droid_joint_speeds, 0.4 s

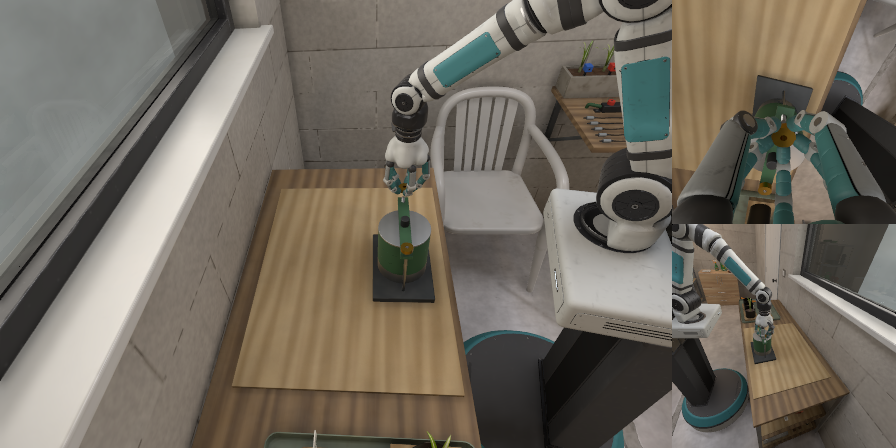R joints 14 14 118 0 48 -165, 497 -111 234, 0 0 -100, -87 49 0, 22, tips 0 -20 147, 19 -7 147, 11 15 146, -12 15 146, -19 -6 147. Torso joints 728. Base. Camera 411 694 903, 23 -67 -70, -96 -27 -6

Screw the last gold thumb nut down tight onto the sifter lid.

[0.01, 0.06, 0.00, 0.00, -0.05, -0.09, 0.95, 0.000, 0.000, 0.000, 0.000, 0.000, 0.000, 0.000, 0.000, 0.000, 0.002, 0.004, 0.004, 0.000, 0.000, 0.000, 0.000, 0.000, 0.000, 0.000]
